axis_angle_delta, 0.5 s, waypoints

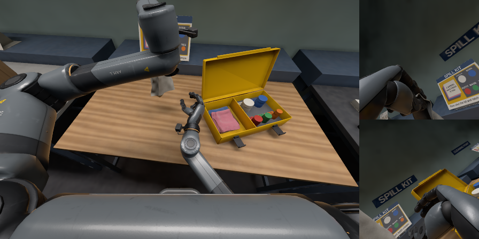R 515 -34 259, 89 45 -9, 45 -84 30, 31, tips 17 23 124, 26 71 125, 6 71 125, -13 40 67. L 622 92 489, 64 22 -73, -69 -24 -68, 0, tips 16 -38 125, 24 -51 125, 6 -51 126, -14 -43 56. Base. Head 0 55. Camera 122 0 656, 57 0 -82, 0 -100 0

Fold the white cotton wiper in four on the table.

right position: -0.9 1.0 -0.2; rotation: 0.00 -0.18 -0.98 6.4; gripper: 3.1; thumb: 0.0 0.0 -0.1; index: 0.0 0.0 0.0; middle: 0.0 -0.1 -0.1; ring: 0.0 0.0 0.0
left position: 0.1 -2.1 -0.2; rotation: 0.00 -0.01 1.00 9.8; thumb: 0.3 -2.3 -0.8; index: -0.1 1.1 -0.5; middle: 0.0 1.2 -0.6; ring: 0.0 0.1 0.1
base: 0.0 0.0 0.0
